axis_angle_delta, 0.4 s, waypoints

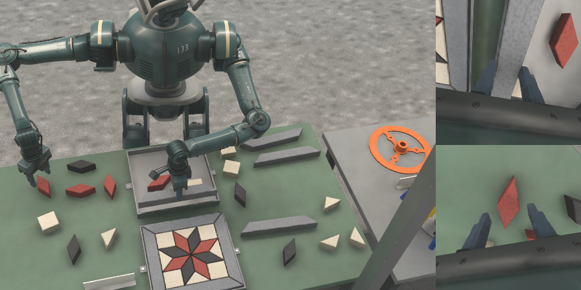R 368 -448 72, 0 0 -100, -82 57 0, 60. L 462 35 98, 0 0 -100, -99 -16 -1, 38. Base. Camera 1531 1 1584, -65 10 -76, 8 100 6

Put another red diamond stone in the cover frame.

right position: 0.1 0.1 -2.4; gripper: 5.1
left position: 0.0 0.1 -2.1; rotation: 0.72 0.00 0.69 0.6; gripper: 2.6
